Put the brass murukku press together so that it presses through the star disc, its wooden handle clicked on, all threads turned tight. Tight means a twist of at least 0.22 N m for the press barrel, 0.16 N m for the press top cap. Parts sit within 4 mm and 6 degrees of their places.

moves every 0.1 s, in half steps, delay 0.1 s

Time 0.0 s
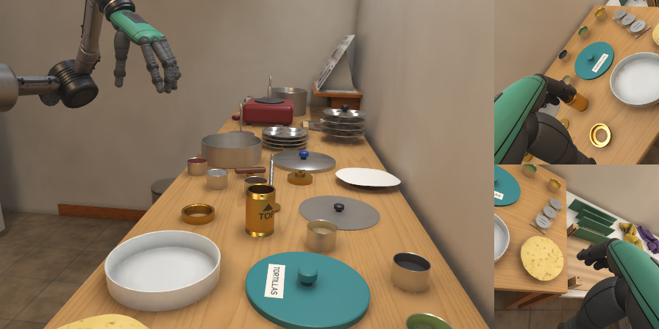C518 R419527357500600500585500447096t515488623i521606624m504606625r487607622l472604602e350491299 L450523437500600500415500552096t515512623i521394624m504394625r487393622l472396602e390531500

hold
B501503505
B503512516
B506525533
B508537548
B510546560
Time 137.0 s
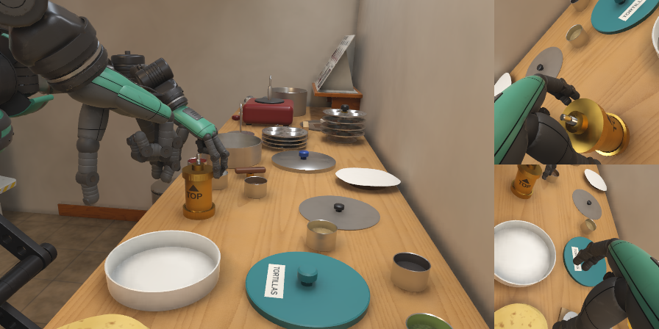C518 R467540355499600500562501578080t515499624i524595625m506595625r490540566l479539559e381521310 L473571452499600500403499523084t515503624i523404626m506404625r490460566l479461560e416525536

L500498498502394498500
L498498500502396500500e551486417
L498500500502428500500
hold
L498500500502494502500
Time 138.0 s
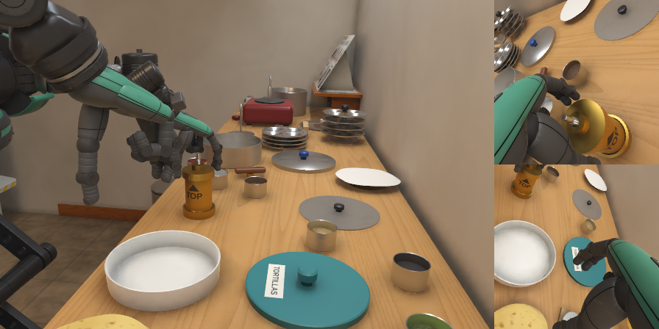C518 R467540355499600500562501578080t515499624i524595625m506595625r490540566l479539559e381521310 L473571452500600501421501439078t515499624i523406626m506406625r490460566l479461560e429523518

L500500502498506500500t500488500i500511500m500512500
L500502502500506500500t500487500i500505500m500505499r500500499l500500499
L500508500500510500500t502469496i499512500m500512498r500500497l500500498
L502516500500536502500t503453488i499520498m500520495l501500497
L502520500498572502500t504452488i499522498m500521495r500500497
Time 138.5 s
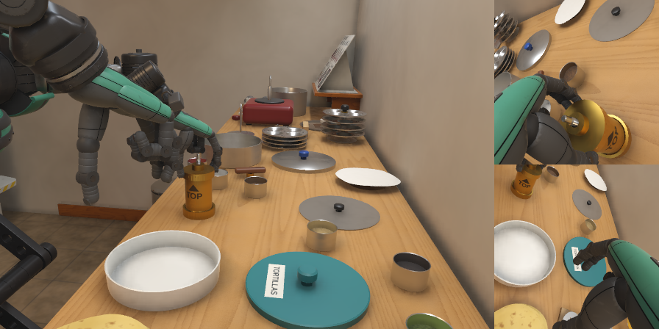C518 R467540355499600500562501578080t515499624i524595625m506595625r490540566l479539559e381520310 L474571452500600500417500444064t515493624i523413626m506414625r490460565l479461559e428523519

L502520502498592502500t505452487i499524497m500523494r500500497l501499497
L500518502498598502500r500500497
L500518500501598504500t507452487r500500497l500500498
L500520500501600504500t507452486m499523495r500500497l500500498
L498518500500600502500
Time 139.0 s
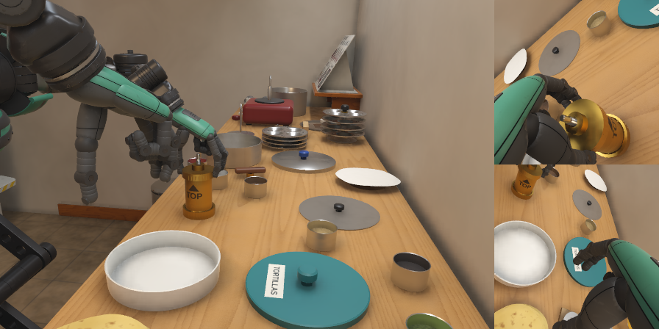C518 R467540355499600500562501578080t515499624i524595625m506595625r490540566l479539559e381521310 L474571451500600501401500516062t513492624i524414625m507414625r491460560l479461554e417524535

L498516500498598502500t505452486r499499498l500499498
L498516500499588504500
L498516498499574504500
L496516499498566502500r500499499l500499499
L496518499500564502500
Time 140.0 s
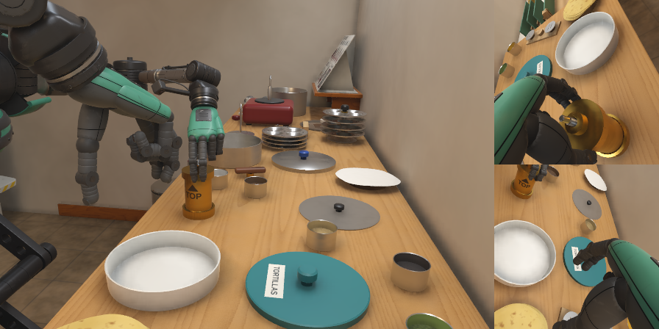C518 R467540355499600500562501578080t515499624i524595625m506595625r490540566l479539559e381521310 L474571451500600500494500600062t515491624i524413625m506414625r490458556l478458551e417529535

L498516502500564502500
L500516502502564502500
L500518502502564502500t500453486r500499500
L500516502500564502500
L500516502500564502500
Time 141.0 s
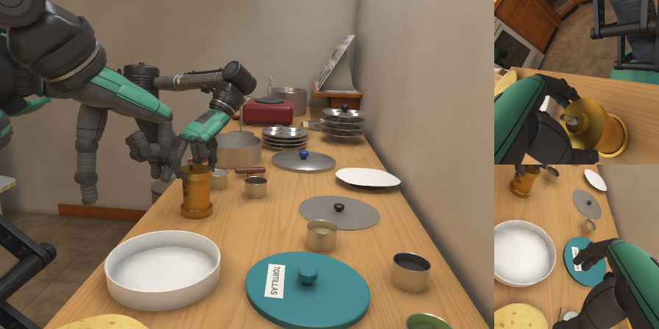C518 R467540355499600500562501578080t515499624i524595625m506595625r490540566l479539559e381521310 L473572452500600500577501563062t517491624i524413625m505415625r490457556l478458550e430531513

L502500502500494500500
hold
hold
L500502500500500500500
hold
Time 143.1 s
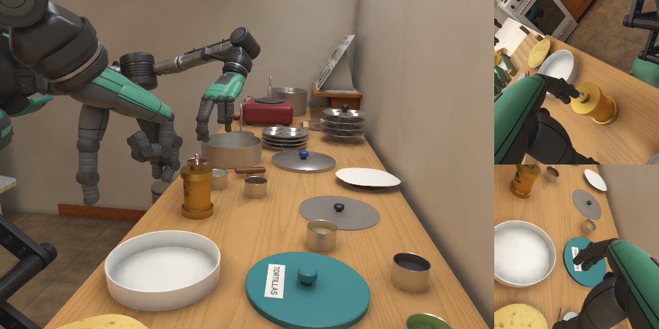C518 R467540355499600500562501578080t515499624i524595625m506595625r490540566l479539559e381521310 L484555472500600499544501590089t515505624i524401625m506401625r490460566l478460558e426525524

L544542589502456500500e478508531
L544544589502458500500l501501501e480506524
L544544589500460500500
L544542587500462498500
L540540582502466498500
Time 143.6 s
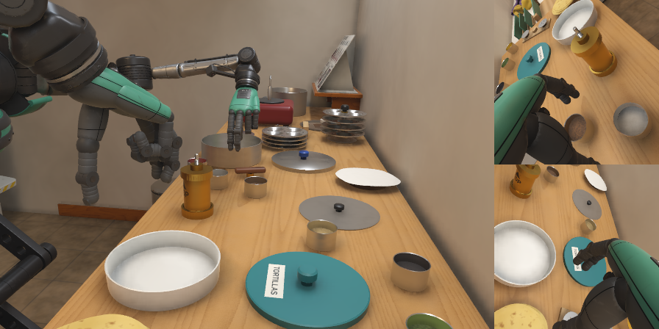C518 R467540355499600500562501578080t515499624i524595625m506595625r490540566l479539559e381521310 L496567496499600499507501600089t515505624i524401625m506401625r490460566l479461560e421527530

L534536571502472500500
L529532555500478500500
L522528540502484498500
L515522526502490498500
L507510513
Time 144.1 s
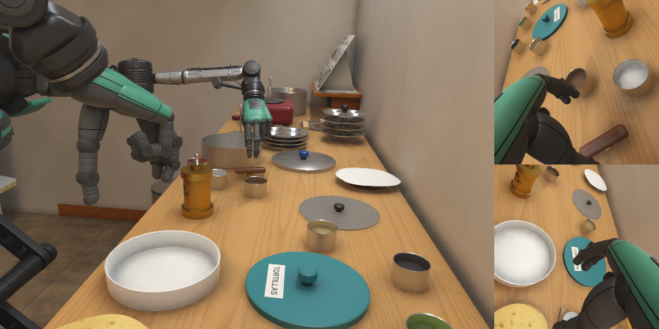C518 R467540355499600500562501578080t515499624i524595625m506595625r490540566l479539559e381521310 L504576512500600500486500599089t515505624i524401625m506401625r490460566l479461560e422529529

L501502504
hold
hold
L499516504t500494500i500504500m500505500
L500532508t500489500i500510500m500510500
L500542508t500487500i500511500m500512500
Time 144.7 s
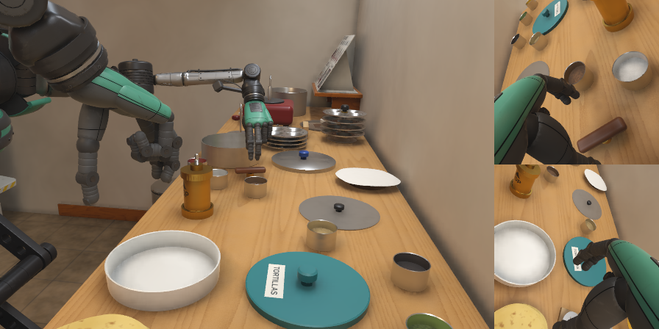C518 R467540355499600500562501578080t515499624i524595625m506595625r490540566l479539559e381521310 L504579513500600500485500599082t515502624i524404626m506404625r490460566l479461560e422530528

L499540504t500487500i500511500m500512500
L498538502t500488500i500511500m500512500
L498532502500498500500t500495500i500511500m500511500
L500528500t500491499i500504499m500504499r500500499l500500499
L500522500t500501500i500501500m500501500r499500500l499500500
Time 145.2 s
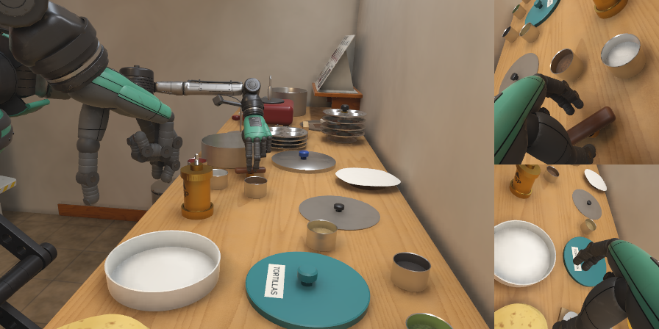C518 R467540355499600500562501578080t515499624i524595625m506595625r490540566l479539559e381521310 L504589514500600500484500599047t515485624i524422626m506423625r490460566l479461560e423534527

L500512500t500501500i500501500m500501500l500499500
Lt501487498i499509499m500509499r500500499l500500499
Lt500498500i500502500m500501500r501500500l501500500
Lt500490499i500505499m500504499r500500499
Lt499501501i500501501m500501501r500500501l500500501
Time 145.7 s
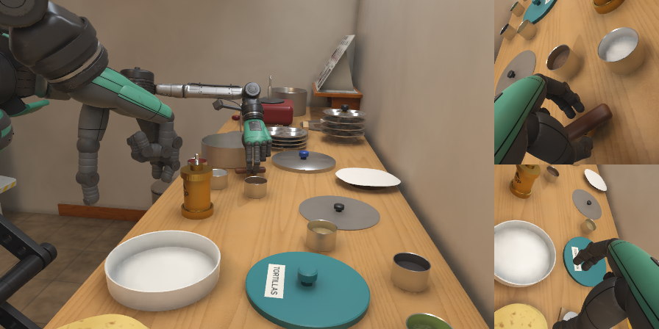C518 R467540355499600500562501578080t515499624i524595625m506595625r490540566l479539559e381521310 L504591514500600500484500599036t515478624i523427625m506427625r490460565l479461559e423535526

Lt500495501i500507501m500508501
Lt500491501i500510501m500510501
Lt500489500i500513500m500512500
Lt500495500i500507500m500506500
Lt500497499i500503499m500502499
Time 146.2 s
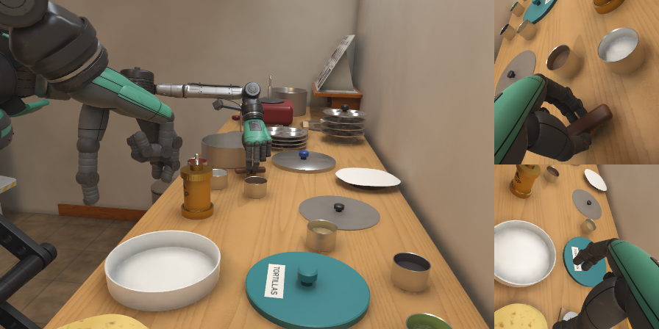C518 R467540355499600500562501578080t515499624i524595625m506595625r490540566l479539559e381521310 L504591514500600500484500599018t515471625i524437627m506437626r490460566l478461560e423535526

Lt501489497i499504498m500503498r500500498l501500498
Lt502483494i499506497m500506496r500500497
L500496500t502483494i499508497r500500497l501500497
L500480498t502483495i499510497m499509497r500500497
L497458496m499509497r500500497l501500497
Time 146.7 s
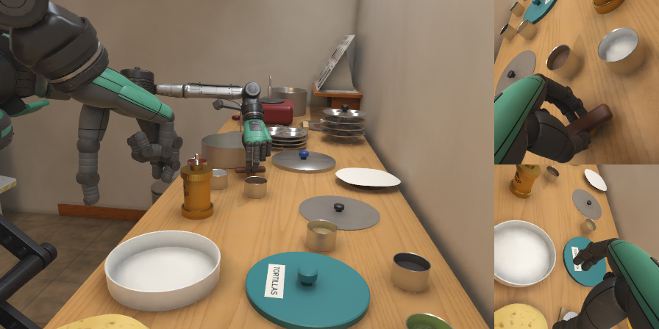C518 R467540355499600500562501578080t515499624i524595625m506595625r490540566l479539559e381521310 L504591514500600500484500599017t515469624i524437626m507437625r490460563l479461557e423535526

L494440491i498510497r500500497e490474520
L488428480r500500497l500500498
L478426460r500500497l500500498
L470430441500502500500
L463438426r500499498l500499498
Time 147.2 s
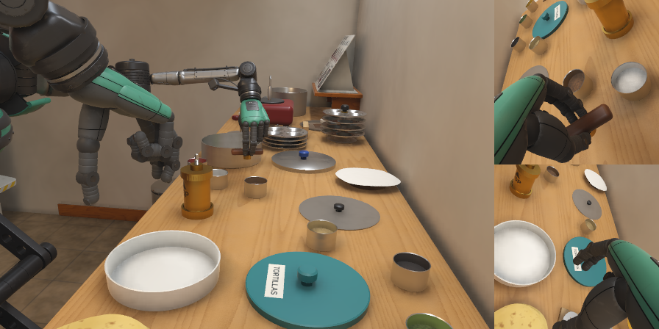C518 R467540355499600500562501578080t515499624i524595625m506595625r490540566l479539559e381520310 L501574508500600500484500599017t515470624i524438626m506438625r490460559l479461553e419530532

L459446416
L456450413e483486520
L456450413r499499499l500499499e490484512
L457448415e495482507
L457450415e504486499
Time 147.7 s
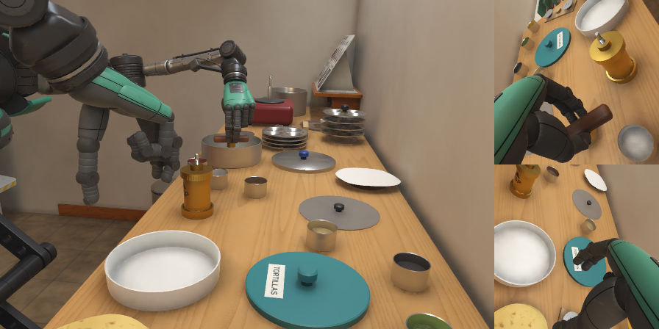C518 R467540355499600500562501578080t515499624i524595625m506595625r490540566l479539559e381520310 L490560486501600500485500599017t515470624i524438626m506438625r490459557l478459552e413527539

L459450414500500502500r500498499l500499499
L459450414
L459452416
L460456420
L463466426
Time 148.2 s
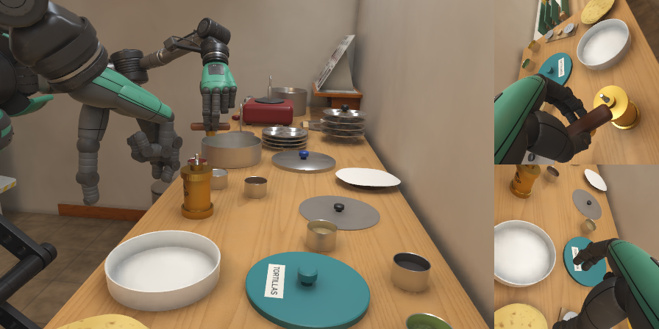C518 R467540355499600500562501578080t515499624i524595625m506595625r490540566l479539559e381521310 L479547464500600501485499599017t515470624i524438626m506438625r490457556l478458551e416523537

L469484437e513488485
L479508457
L490524480
L497522494
hold
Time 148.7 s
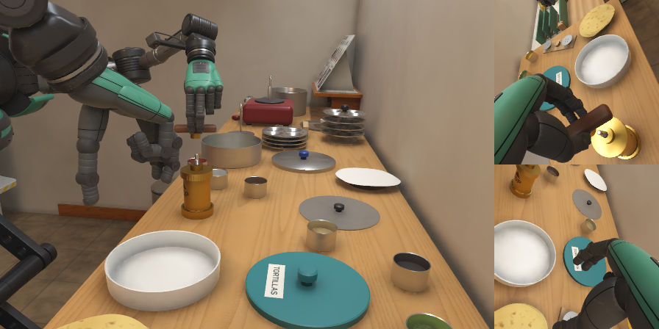C518 R467540355499600500562501578080t515499624i524595625m506595625r490540566l479539559e381521310 L473547452500600500485500599017t515470624i524438626m506438625r490457556l478458551e418522534

hold
hold
hold
L500500500500502500500
L500506500
L500516498
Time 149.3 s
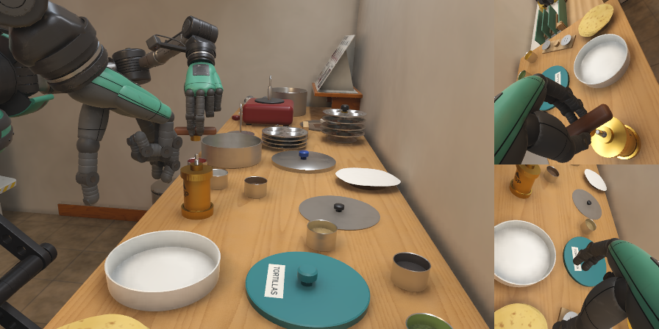C518 R467540355499600500562501578080t515499624i524595625m506595625r490540566l479539559e381521310 L473548452500600500485500599017t515470624i524438626m506438625r490457556l478458551e418523534

L500524498
L500524498
L500522500
L500520500
L500518500
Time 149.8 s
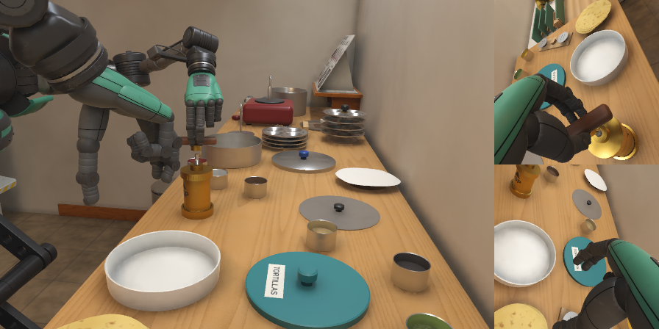C518 R467540355499600500562501578080t515499624i524595625m506595625r490540566l479539559e381521310 L474554451500600500486500599017t515470624i524438626m506438625r490457556l478458551e418525535

L500514500
L500510500
hold
hold
hold
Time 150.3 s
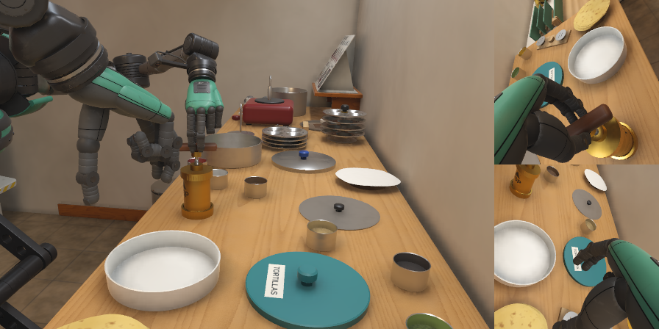C518 R467540355499600500562501578080t515499624i524595625m506595625r490540566l479539559e381521310 L474557451500600500486500599017t515470624i524438626m506438625r490457556l478458551e417526535

L500500500t504472489i498514495m499513494r500500501l501501501
L500504500t506459480i496521492m499520490
L500510500t506457477i496523490m499521489
L498516500r500500499l500499500
L498516500
L500516500
L500518500
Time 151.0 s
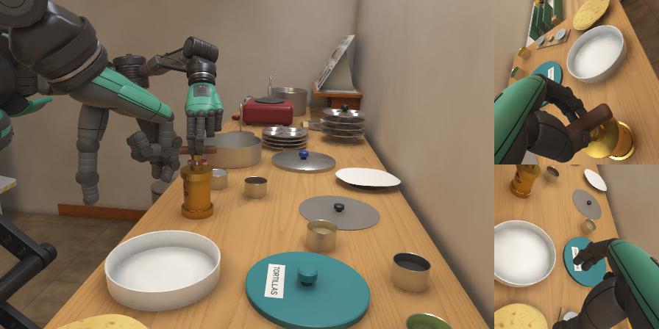C518 R467540355499600500562501578080t515499624i524595625m506595625r490540566l479539559e381521310 L474558451500600500486500599015t516468624i524438626m507438625r490457556l478458551e417527535

L500520500
hold
hold
L500510500
L500500500
L500490500
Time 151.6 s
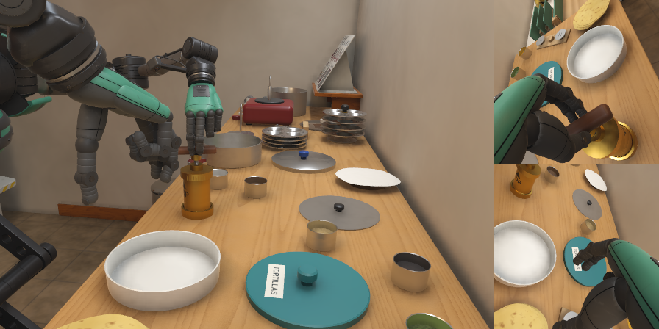C518 R467540355499600500562501578080t515499624i524595625m506595625r490540566l479539559e381521310 L473559451500600500486500599015t516469624i524439625m507438625r490457556l478458551e417527535

L500484500
L500484500
L498490500
hold
hold
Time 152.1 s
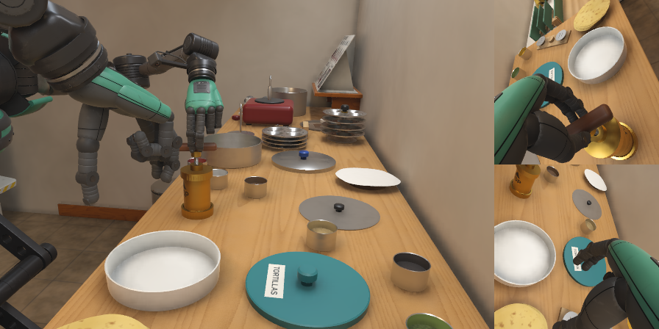C518 R467540355499600500562501578080t515499624i524595625m506595625r490540566l479539559e381521310 L473556451500600500486500599015t515469624i524439625m507438625r490457556l478458551e418526535

hold
L500504500500498500500t504467485i497517493m498516492
L500508500t501488497i499506498m499506498
L498506500500498500500t500501500i500499500m500499500
L500496500t500501500i500499500
L500478500t500501500i500498500m500498500e500484500
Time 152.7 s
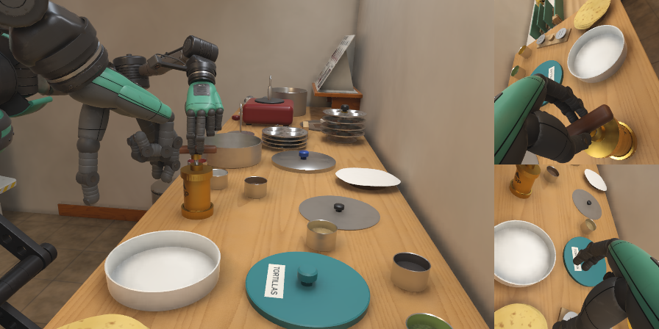C518 R467540355499600500562501578080t515499624i524595625m506595625r490540566l479539559e381521310 L474558451500600500485500599018t515471625i525438626m507437626r490457556l478458551e417527535

L498456500500502500500t500501500i500498500m500498500
L494436501t500505500i500495500m500495500r500501501l500501501
L484426503t500509500i499490500m500490500r500503503l500500503
L463422511t500513500i499486500m499486500r500502506l500501504
L440428518t500515500i499484500m499484500r500500505l501503504
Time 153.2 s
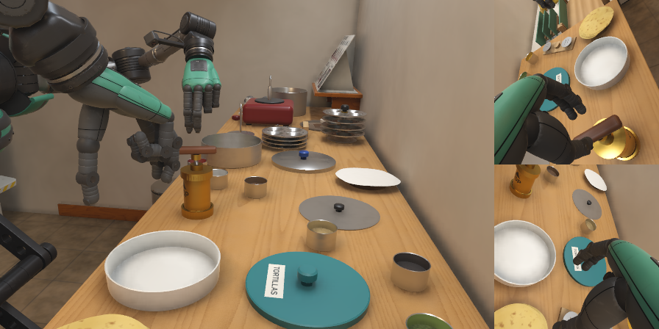C518 R467540355499600500562501578080t515499624i524595625m506595625r490540566l479539559e381521310 L472546452500600500485500599030t515476625i524431626m507431626r490459557l478458552e418522534

L427448522t500512500r500500503l501503504
L425468523r500500502
L435484521r500500502e462494534
L450490516r500500502l500500502e465492529
L471494510r500500502e482496514
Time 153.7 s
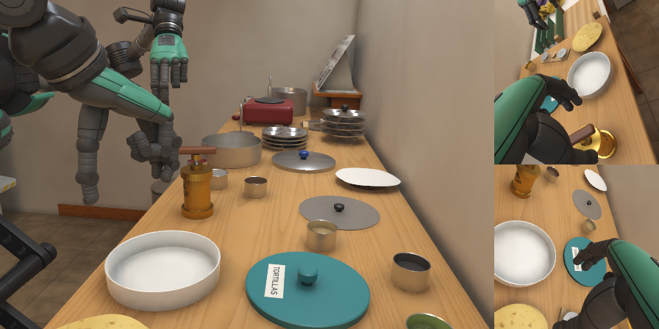C518 R467540355499600500562501578080t515499624i524595625m506595625r490540566l479539559e381521310 L456533457500600500485500599062t515492625i524415626m506415626r490460563l479462558e410519542

Lr500500502
hold
hold
hold
hold
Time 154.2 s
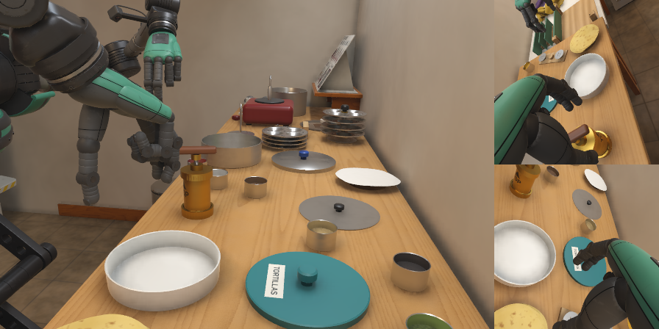C518 R467540355499600500562501578080t515499624i524595625m506595625r490540566l479539559e381521310 L452533458499600500485500599062t515492625i524415626m506415626r490460566l479461559e407518544

hold
hold
hold
hold
hold
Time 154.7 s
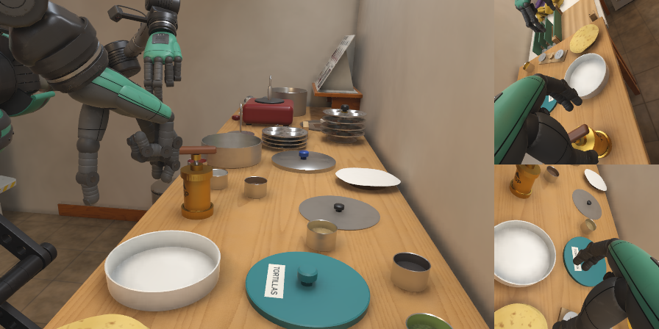C518 R467540355499600500562501578080t515499624i524595625m506595625r490540566l479539559e381521310 L452533458499600500485500599062t515492625i524415626m506415626r490460566l479461559e407518544

hold
hold
hold
hold
hold
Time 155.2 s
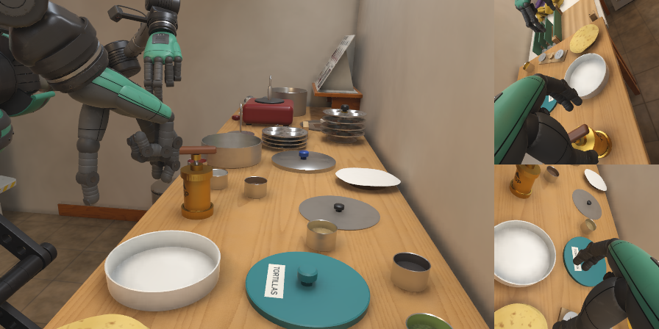C518 R467540355499600500562501578080t515499624i524595625m506595625r490540566l479539559e381521310 L452533458499600500485500599062t515492625i524415626m506415626r490460566l479461559e407518544

done
